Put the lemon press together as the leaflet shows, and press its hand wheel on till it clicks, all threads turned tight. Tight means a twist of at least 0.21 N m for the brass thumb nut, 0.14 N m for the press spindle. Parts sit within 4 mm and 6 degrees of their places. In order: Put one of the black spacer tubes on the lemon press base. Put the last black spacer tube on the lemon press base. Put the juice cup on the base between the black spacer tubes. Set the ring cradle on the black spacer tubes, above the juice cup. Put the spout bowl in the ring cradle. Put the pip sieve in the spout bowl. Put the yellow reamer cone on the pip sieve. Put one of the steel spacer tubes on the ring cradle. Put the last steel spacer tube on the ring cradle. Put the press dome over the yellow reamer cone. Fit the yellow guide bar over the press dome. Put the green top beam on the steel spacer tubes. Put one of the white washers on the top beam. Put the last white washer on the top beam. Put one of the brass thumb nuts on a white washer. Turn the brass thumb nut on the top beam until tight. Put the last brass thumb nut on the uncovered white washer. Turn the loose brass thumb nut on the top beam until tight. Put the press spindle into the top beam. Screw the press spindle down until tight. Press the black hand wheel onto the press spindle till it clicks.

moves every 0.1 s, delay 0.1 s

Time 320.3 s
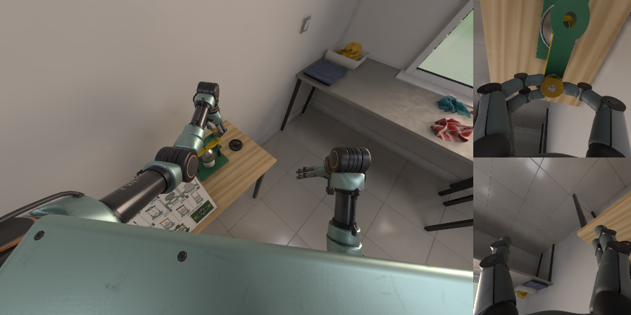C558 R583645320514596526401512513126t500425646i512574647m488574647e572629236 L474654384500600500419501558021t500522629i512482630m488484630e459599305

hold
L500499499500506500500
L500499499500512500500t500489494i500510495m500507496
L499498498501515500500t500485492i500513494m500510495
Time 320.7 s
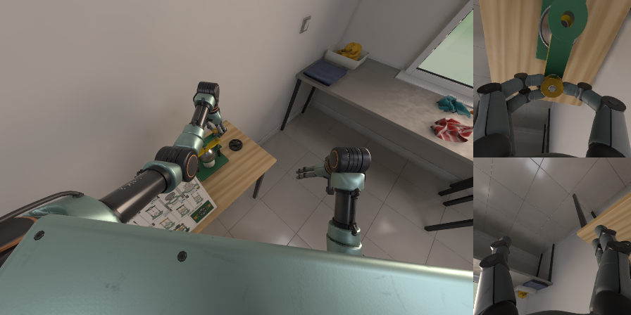C558 R583645320515596526401512513126t500425646i512574647m488574647e572630236 L474654384500600499422501563021t500522629i512482630m488484630e459599306

L499498498501515500500
L499498498500513500500i500513493
L499498498500511500500
L499498498500508500500
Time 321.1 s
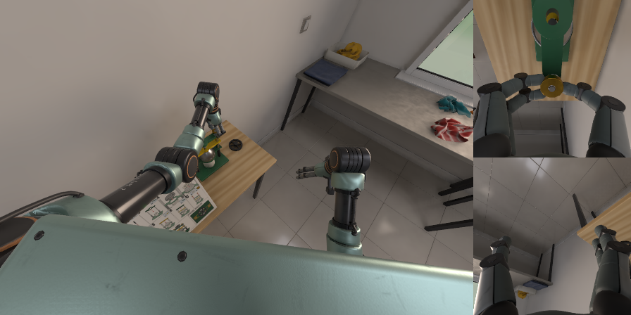C558 R583645320514596526401511513126t500425646i512574647m488574647e572629235 L474654384500600500435500576021t500521629i512482630m488485630e459599305

L499498498500506500500
L499498498500505500500
L499498498500504500500
L499498498500504500500
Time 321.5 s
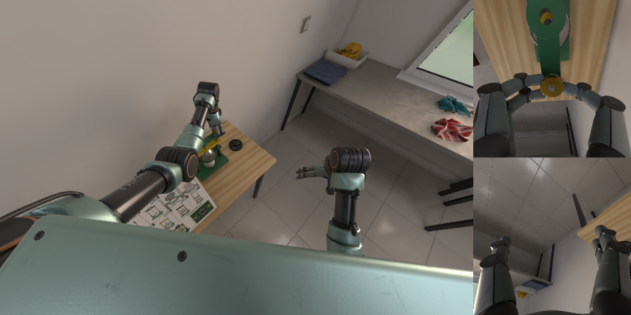C558 R583645320514596526401511513126t500425646i512574647m488574647e572629235 L474654384500600499442501581021t500521629i512482630m488485630e459599305

L499498498501505500500
hold
hold
L498498497500504500500
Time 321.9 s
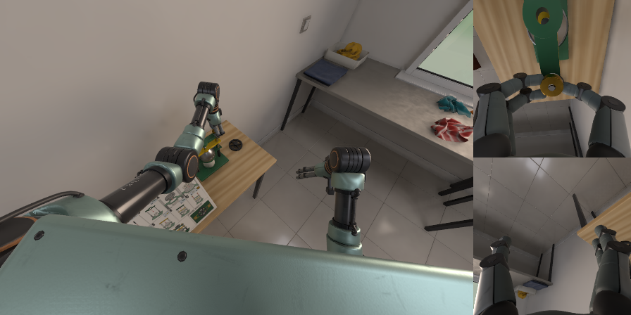C558 R583645319514596526401511513126t500425646i512574647m488574647e572629235 L474654384500600500445500584020t500521629i512481630m488486629e459599305

L498498497500507500500
L498499497500507500500
L497498497500506500500i500515493m500506497
hold
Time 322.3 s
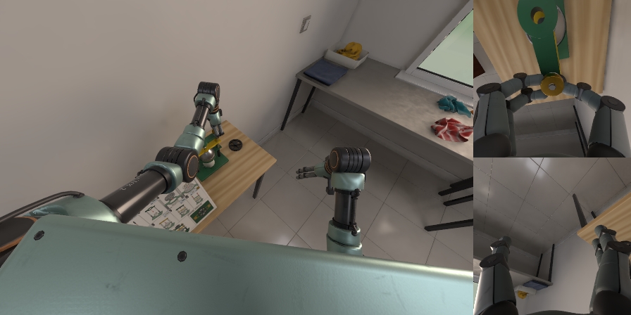C558 R583645319514596526401511513126t500425646i512574647m488574647e571629235 L474654384500600500453500588019t500521629i512481630m488487629e459599305

hold
L496498498500507500500
L496498498500513500500
L496498497501512500500t500484492i500518492m500507497
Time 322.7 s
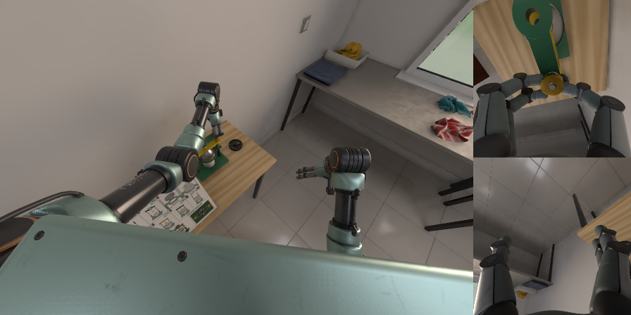C558 R583645319514596526401511513126t500425646i512574647m488574647e571629235 L475654384500600499461501592018t500520628i512481630m488488629e459599305

L495498498501508500500
L495498498500506500500
L495499497500506500500
hold
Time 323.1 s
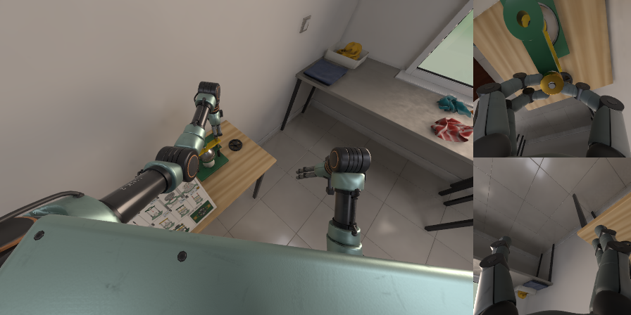C558 R583645319514596526401511513126t500425646i512574647m488574647e571629235 L475654384500600500472500596017t500519629i512481631m488490629e459599305

hold
L494498498500493500500t500488494i500515493m500504498
L494497498500486500500t500496498i500506498m500501499
L494497497500490500500t500501500i500499500m500499500
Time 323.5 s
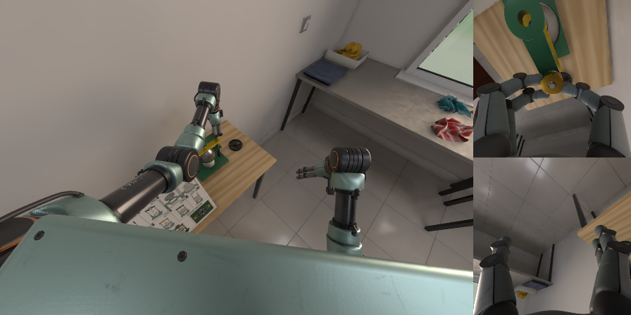C558 R583645319514596526401511513126t500425646i512574647m488574647e571629235 L475654384500600499466500594017t500519629i512481631m488489630e459599305

L494495497t500502500i500498500m500498500
L494487497t500503499i500497499m500497499
L492479497t500503500i500496500m500496499
L482480494501499499500t500511500i500489499m500484497
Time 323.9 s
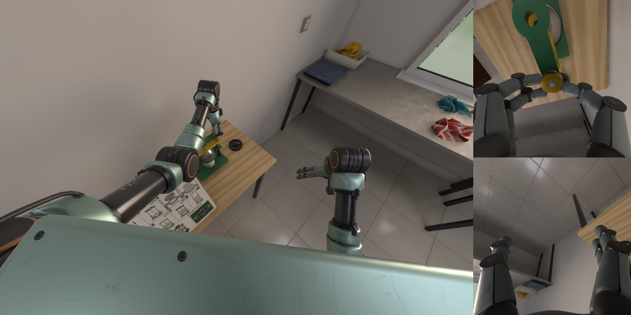C558 R583645319514596526401511513126t500425646i512574647m488574647e571629234 L474652383500600499462501592024t500523629i512478631m488485633e459599304

L471489492t500507501i500492500m500484497
L461502490500496500500i500496500m500488500
L453507490500490500500m500496501
L451509489499483500500i500501500
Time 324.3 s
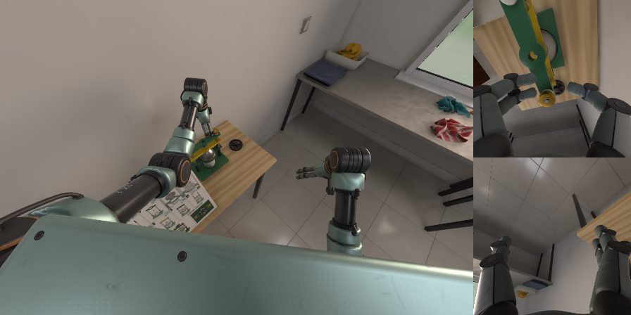C558 R583645320514595526401511513126t500425646i512574647m488574647e572630236 L461649381500600500457500590043t500530630i512470631m488470630e453603304

L450510487499477500500
L450511485500472500500
L452513484500470500500
L453517483500468500500
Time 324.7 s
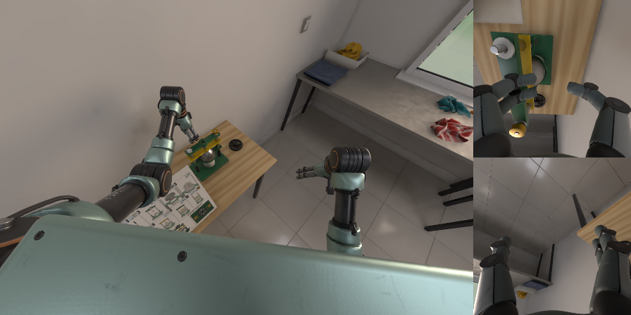C558 R583645320514596526401511513126t500425646i512574647m488574647e572629236 L439654375500600500427500569042t500530630i512471631m488471631e438610297

L456521482500467500500
L461526479500466500500
L468529475500468500500
L474530469500472501500
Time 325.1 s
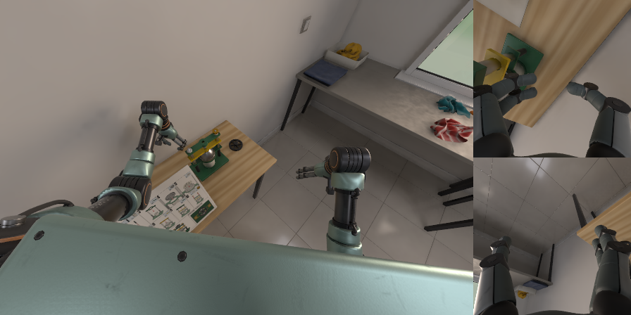C558 R583645320515596526401512513126t500425646i512574647m488574647e572629236 L422664367501600500403501525042t500530630i512471631m488471631e423614289

L477529465500475501500
L482522469500481500500
L487515476500488500500
L494508486500494500500
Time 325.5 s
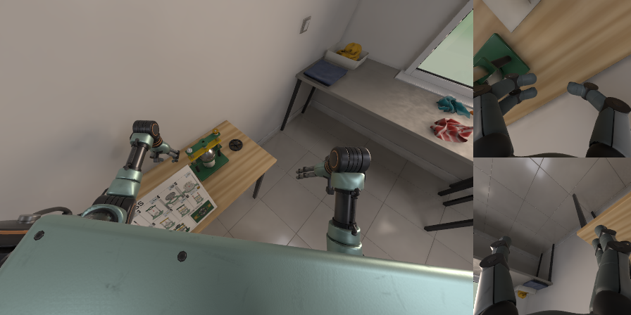C558 R583645320515596526401512513126t500425646i512574647m488574647e572630236 L412676354500600500400500492042t500530630i512471631m488471631e413618276

hold
hold
hold
L500499499
